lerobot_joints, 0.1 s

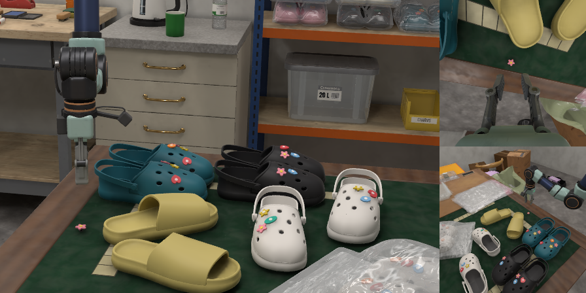R joints 75 6 109 0 -112 -93, 97 -361 133, 1 -4 -100, 30 -95 4, 34. Torso joints 322. Camera 572 -1741 705, -13 94 -33, 99 14 3
{"j1.pos": 75.0, "j2.pos": 5.8, "j3.pos": 108.5, "j4.pos": 0.0, "j5.pos": -111.8, "j6.pos": -92.7, "grip.pos": 36, "t1.pos": 322.3}

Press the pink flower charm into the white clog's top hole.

{"j1.pos": 75.0, "j2.pos": 6.0, "j3.pos": 109.2, "j4.pos": 0.0, "j5.pos": -112.6, "j6.pos": -92.7, "grip.pos": 36, "t1.pos": 296.8}
